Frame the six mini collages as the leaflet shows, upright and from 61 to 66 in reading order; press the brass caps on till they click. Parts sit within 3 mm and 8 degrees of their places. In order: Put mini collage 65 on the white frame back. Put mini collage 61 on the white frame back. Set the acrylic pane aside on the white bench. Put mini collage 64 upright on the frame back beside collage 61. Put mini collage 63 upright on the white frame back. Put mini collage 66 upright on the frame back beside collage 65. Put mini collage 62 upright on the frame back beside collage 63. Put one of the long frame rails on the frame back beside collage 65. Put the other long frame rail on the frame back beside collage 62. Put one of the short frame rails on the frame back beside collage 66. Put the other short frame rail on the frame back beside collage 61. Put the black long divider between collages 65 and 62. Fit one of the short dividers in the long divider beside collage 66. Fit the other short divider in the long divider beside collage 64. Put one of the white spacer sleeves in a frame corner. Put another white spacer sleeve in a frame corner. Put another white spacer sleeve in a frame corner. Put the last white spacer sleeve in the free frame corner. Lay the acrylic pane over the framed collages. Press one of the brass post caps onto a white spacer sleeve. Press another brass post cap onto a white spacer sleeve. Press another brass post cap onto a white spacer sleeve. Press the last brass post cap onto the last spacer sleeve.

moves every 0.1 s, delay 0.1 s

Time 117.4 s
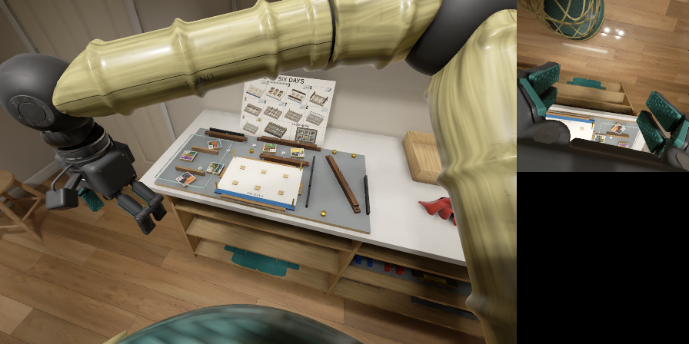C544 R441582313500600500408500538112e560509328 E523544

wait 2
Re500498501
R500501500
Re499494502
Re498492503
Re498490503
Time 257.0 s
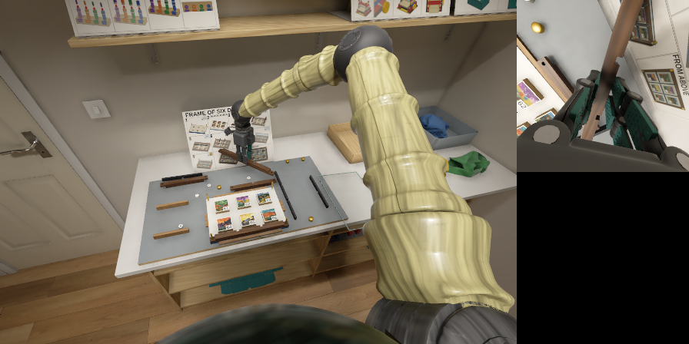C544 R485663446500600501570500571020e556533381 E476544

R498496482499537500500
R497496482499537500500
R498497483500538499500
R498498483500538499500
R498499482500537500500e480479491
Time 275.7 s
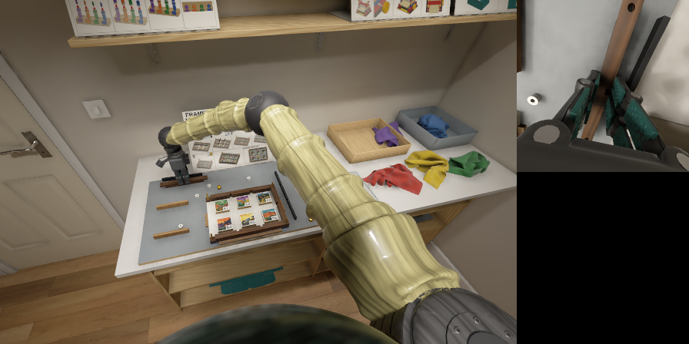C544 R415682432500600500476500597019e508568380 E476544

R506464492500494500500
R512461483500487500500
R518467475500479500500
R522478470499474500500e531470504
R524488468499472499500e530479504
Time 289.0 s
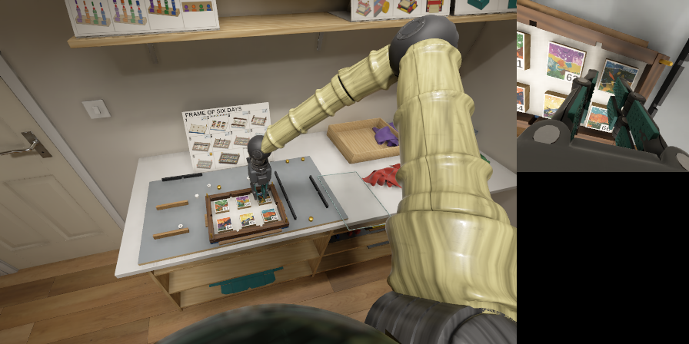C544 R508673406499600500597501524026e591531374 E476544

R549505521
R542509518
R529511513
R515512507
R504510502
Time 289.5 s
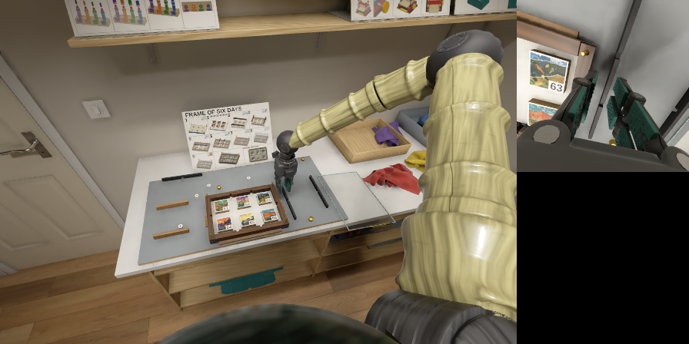C544 R530677416500600499597500525026e604536370 E476544

hold
hold
hold
hold
R500506500500500500494
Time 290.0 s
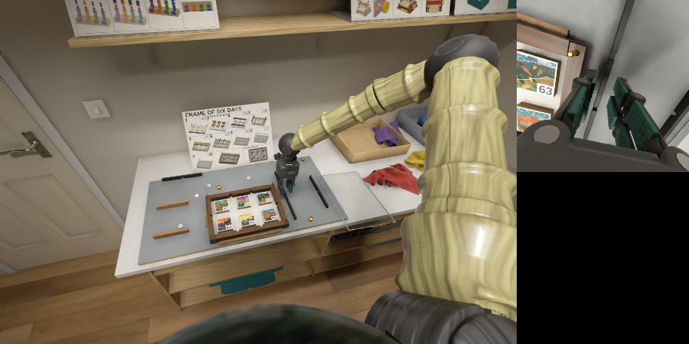C544 R531679416500600499597500525026e603537371 E476544

R501512499
R501513499501501500500
R500509500
R499504500500500500500
R499501499
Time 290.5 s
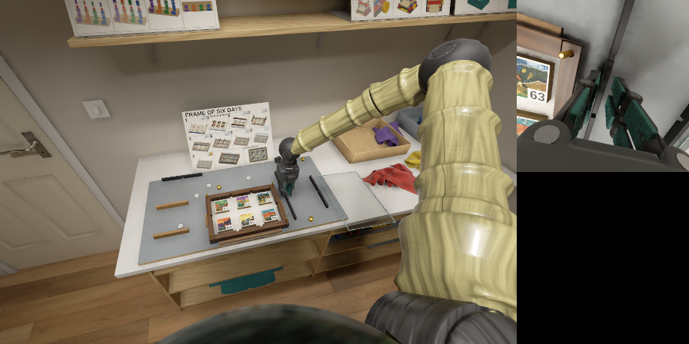C544 R531684416500600500597500524020e602539372 E476544

hold
R500500499500500500480
hold
hold
hold
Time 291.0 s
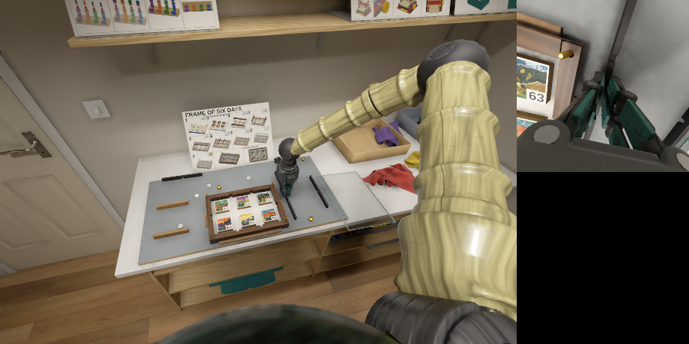C544 R531684416500600500597500524007e602540372 E476544

hold
hold
R499489500
R499478499500499500500
R496466497500493500500
R491461494500487500500
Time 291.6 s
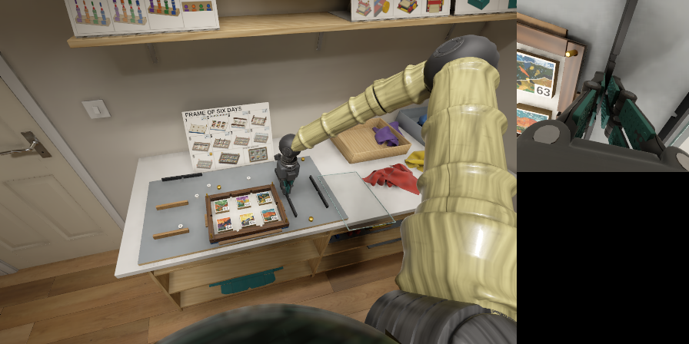C544 R530676415500600500596500528007e605535369 E476544

R482466490500480500500
R476477486500474499500
R472489484500471499500
R470496483499470500500
R471499483500470500500
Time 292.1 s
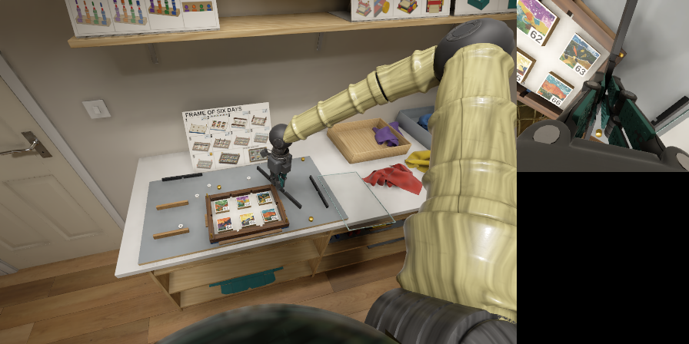C544 R517665407501600500569500573007e601530369 E476544

R472499483500469501500
R472500483500469501500
R471500483500470500500
R471501483500470500500
R470502483500470500500
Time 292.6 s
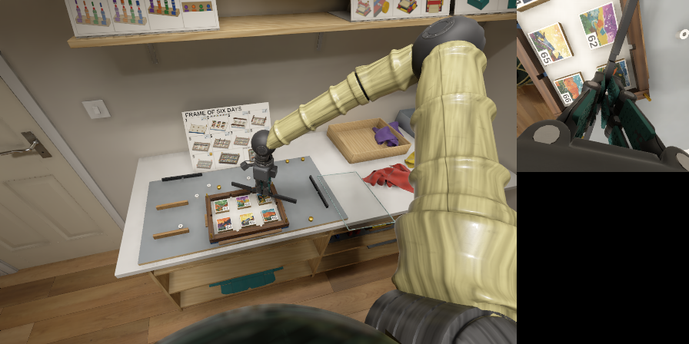C544 R503666399500600501524499597007e591530373 E476544

R470504482500471500500
R470506482500473501500
R474511484499478501500
R480515488499484500500
R488515493500491500500
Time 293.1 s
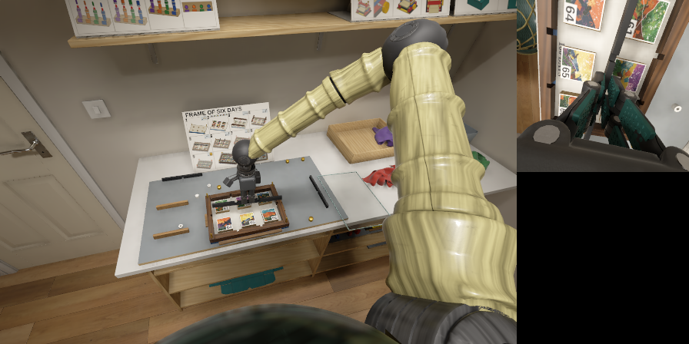C544 R489671391500600500479500598007e578533378 E476544

R495513497
R499507499
hold
hold
R500503500
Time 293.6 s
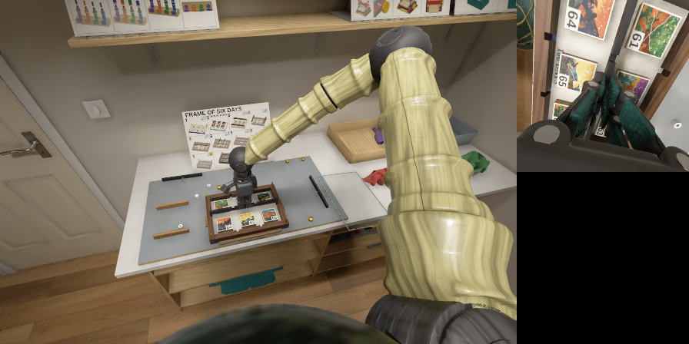C544 R488674390500600500477500597007e576535379 E476544

R501506501
R501507501
R500505500
R500503499
R500501498
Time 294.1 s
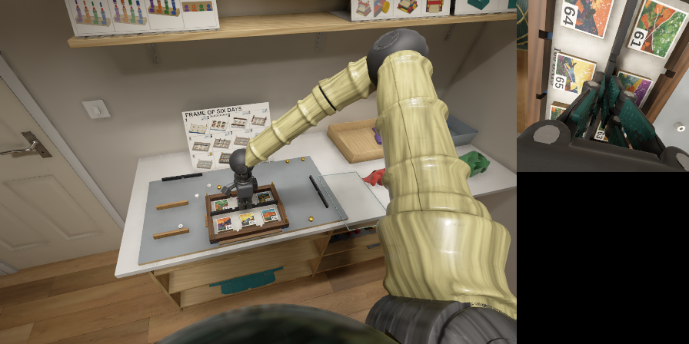C544 R488677390500600500477500597007e575537380 E476544

hold
R500500498
R500500498
R500500498
R499501499500500500500
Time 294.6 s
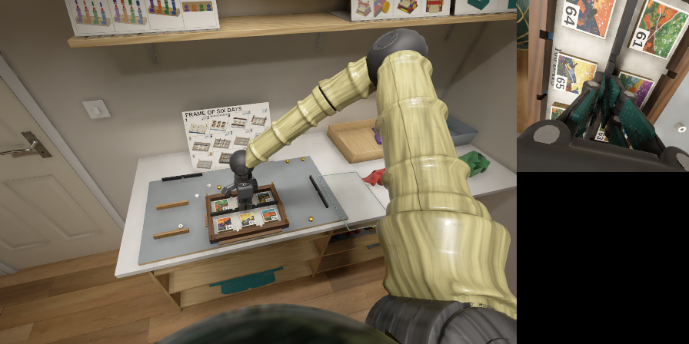C544 R488677390500600500476500597007e575537380 E476544

R499502500
R499502501
hold
hold
hold
R500502499
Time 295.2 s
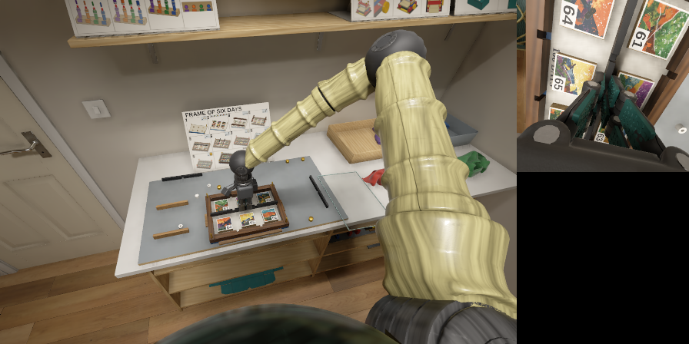C544 R488678390500600500476500597007e574537380 E476544

R500505499
R500506500
R499506500
R499504500
R500502500
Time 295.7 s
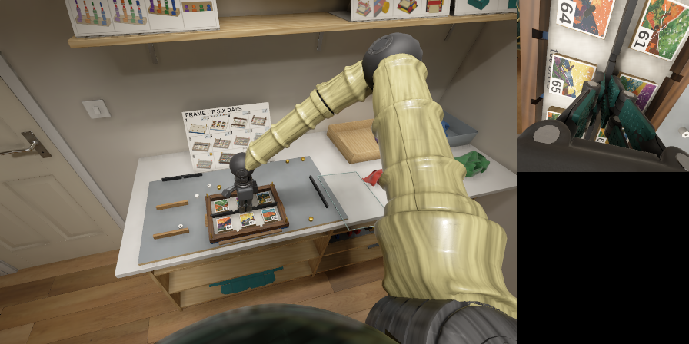C544 R488681390500600500476500597007e573539381 E476544

R500501500
hold
hold
hold
R500499499500500500510
R500499499500500500507
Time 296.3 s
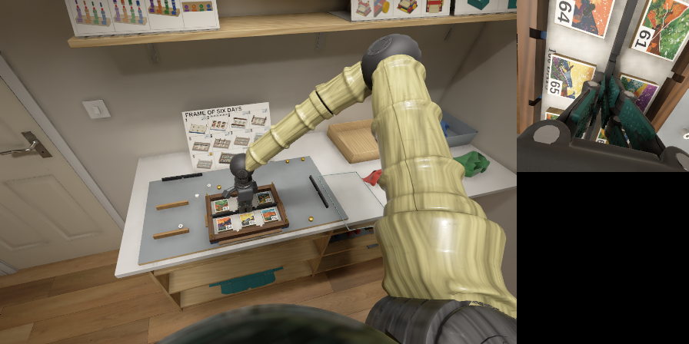C544 R488681390500600500476500597007e573539381 E476544

hold
hold
R501495500
R503486501500501500500
R513481503500505500511
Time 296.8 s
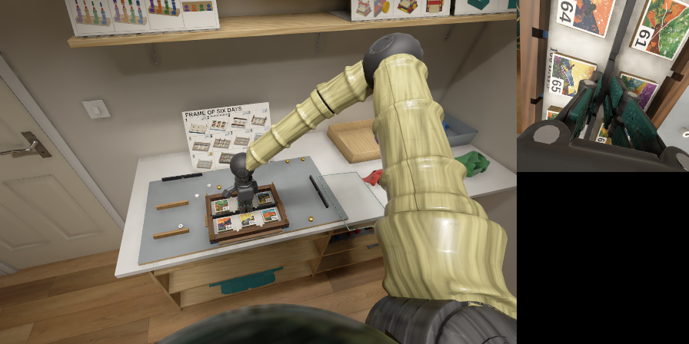C544 R489679390500600500477500597015e575537380 E476544

R528482506500512500500
R540487510500518500500
R545492511500522500500
R545496511500524500500
R544498511500525500500
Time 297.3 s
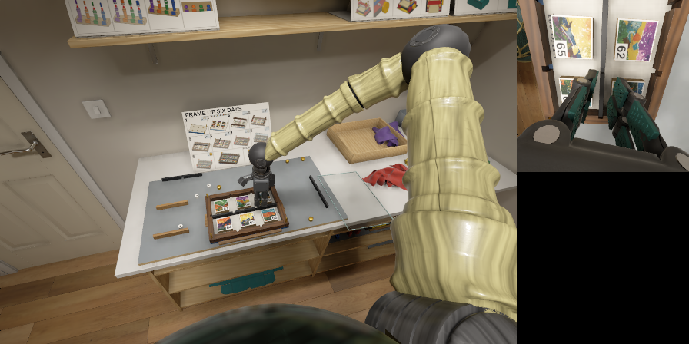C544 R511672396499600501515499599026e595534373 E476544

R543499510499526499500
R542499510499526499500
R542500510500526499500
R541500511501527499500
R541500510500527500500
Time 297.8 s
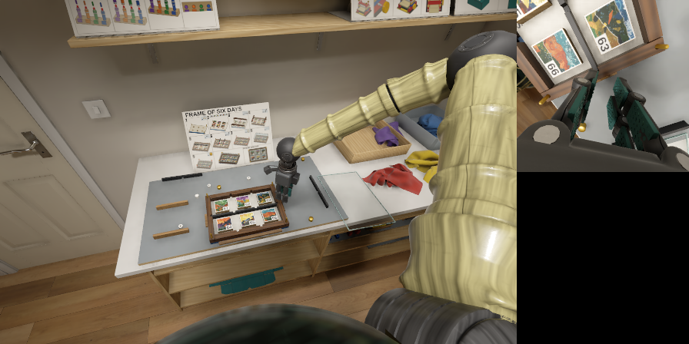C544 R532672401500600500556500583026e614535364 E476544

R541500510500526500500
R542500510500526499500
R543500510500525499500
R543501511500524499500e531511479
R544502511500523499500
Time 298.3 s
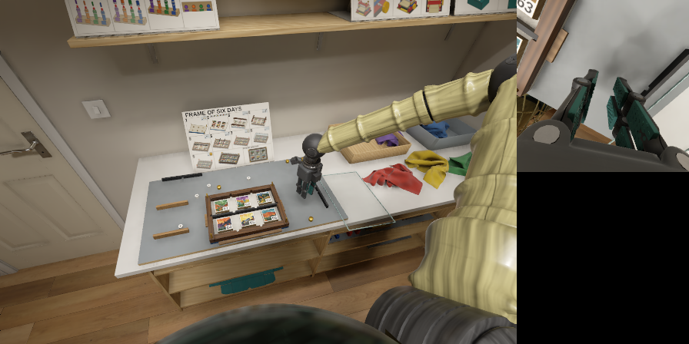C544 R555673407500600500588500548026e632539353 E476544

R542505510500520499500
R536508509500516500500
R526511506500511499500
R514512504500506499500
R504509501
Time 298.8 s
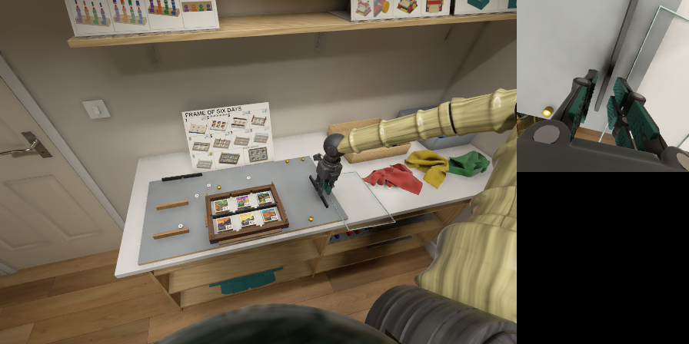C544 R571678411500600500597500523026e640545347 E476544

R500504500
hold
hold
hold
R499506499501499500494
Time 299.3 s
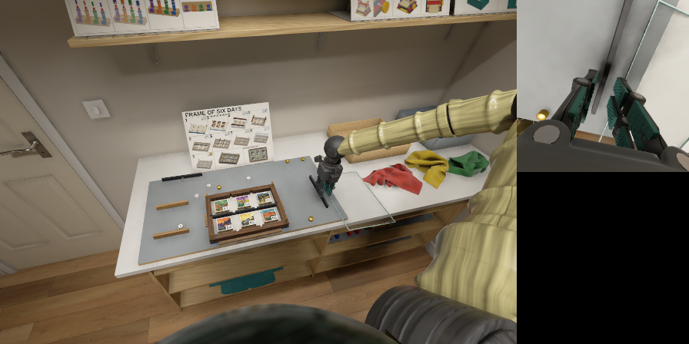C544 R572679411500600500597500523026e640545348 E476544

R499512499
R500513499500500500500
R500509500
R499504499
R499501499
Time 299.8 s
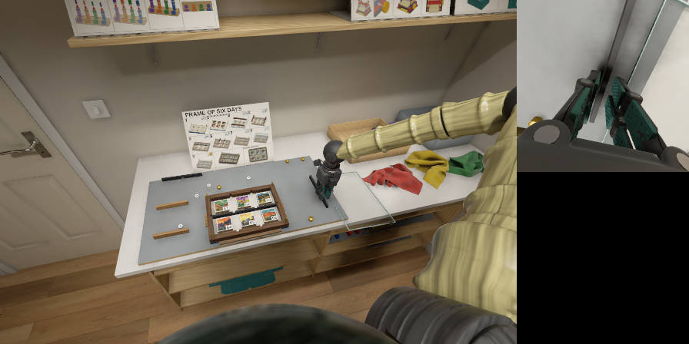C544 R572684411500600500597500524020e638546350 E476544

hold
R499499500500500500480
hold
hold
hold
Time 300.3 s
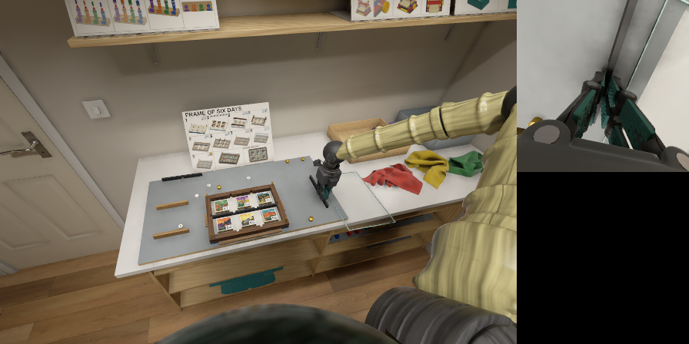C544 R572684411500600500597500524007e638546350 E476544

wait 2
R500489499
R498477498
R489465494
R477460490
R462467486
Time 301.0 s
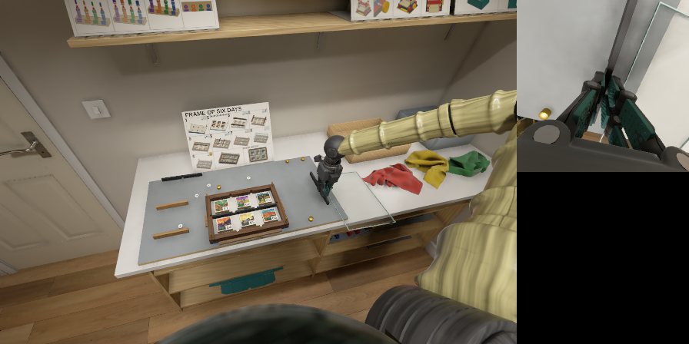C544 R567671409500600501597500524007e640542346 E476544

R451478482
R445489480
R443495478
R444498478
R445499478
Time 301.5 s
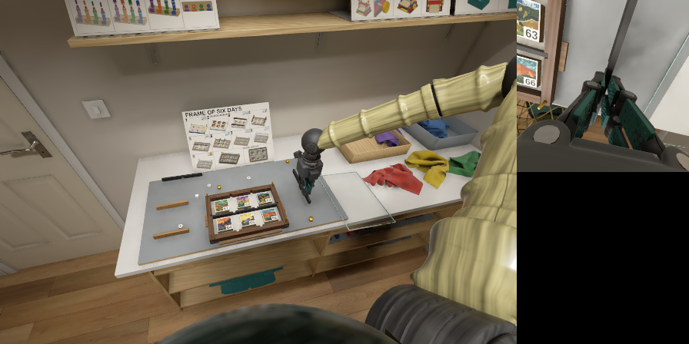C544 R540665399501600500597499524007e623531357 E476544

R445500479
R444501479
R444504479e452497524
R447507479e453500522
R456513482e457503519
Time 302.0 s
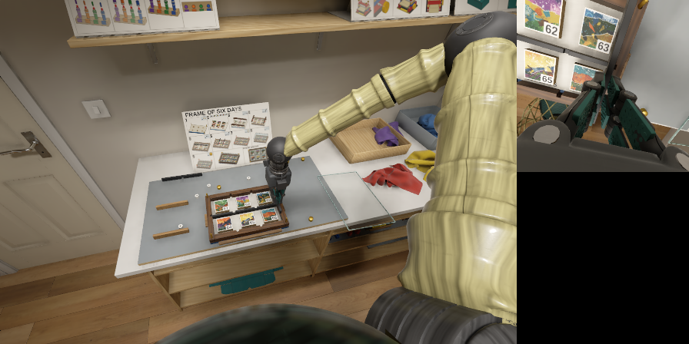C544 R511667388501600500597499524007e597527370 E476544

R466517487e464508516
R481517493
R492514498
R499509499
hold
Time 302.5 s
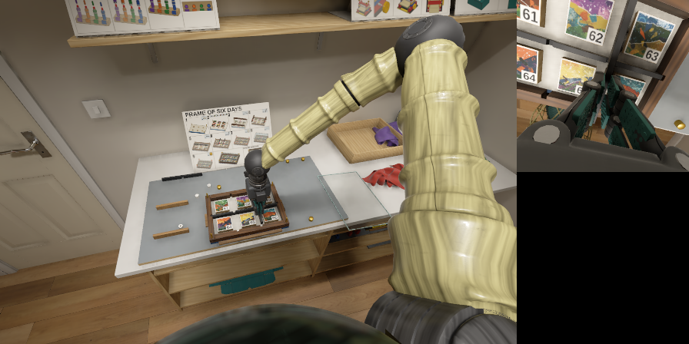C544 R501674384500600500597500524007e585531376 E476544

hold
hold
R500502501
R501505502
R501506502
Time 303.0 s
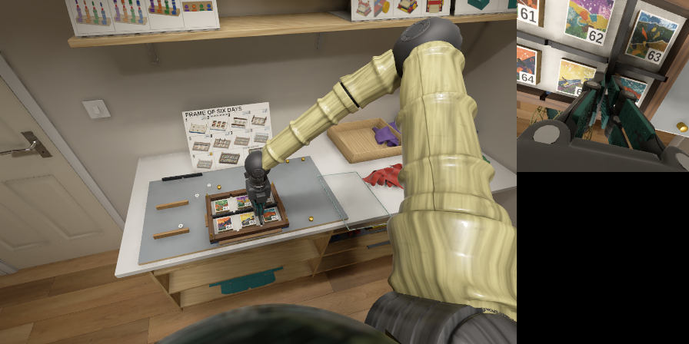C544 R501675384500600500597500524007e585532376 E476544

R500505501
R498503499
hold
R498502499
R498502499500500500500
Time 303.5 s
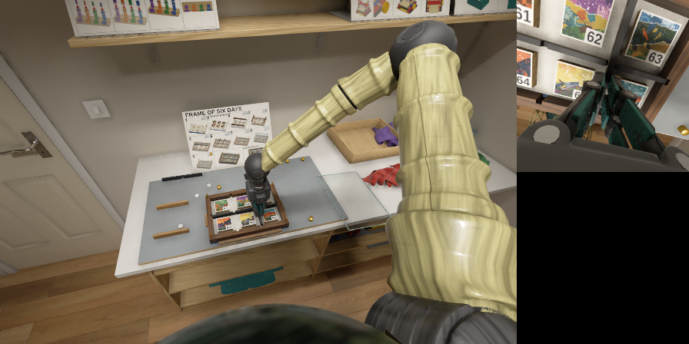C544 R501676385500600500597500524007e584532377 E476544

R497503499
hold
R500501500
R502501499
R501502500
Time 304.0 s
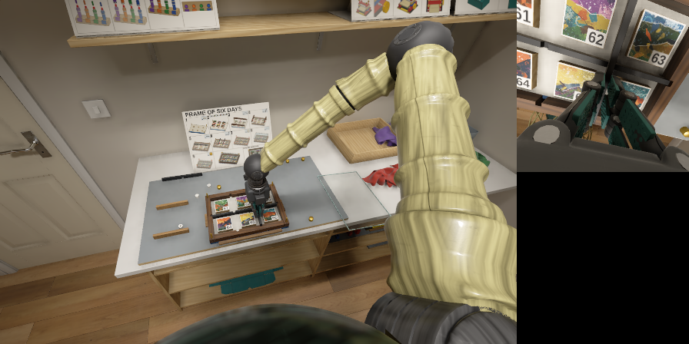C544 R501677384500600500597499524007e584533377 E476544

hold
R499500502
R499500502
R500501500
R500502498
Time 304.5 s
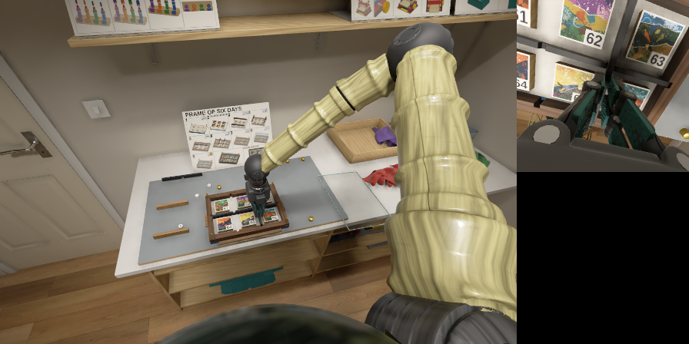C544 R501678385500600500597500524007e583533377 E476544

R500502498
hold
hold
R499502498
R499504498
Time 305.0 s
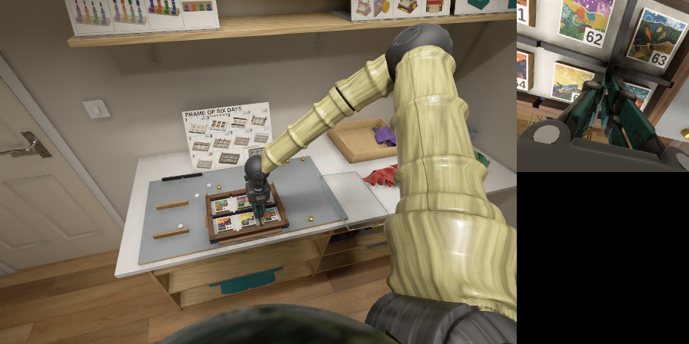C544 R501679385500600500597500524007e583534377 E476544

hold
R500502501
R501502501
R501502502
R501502503
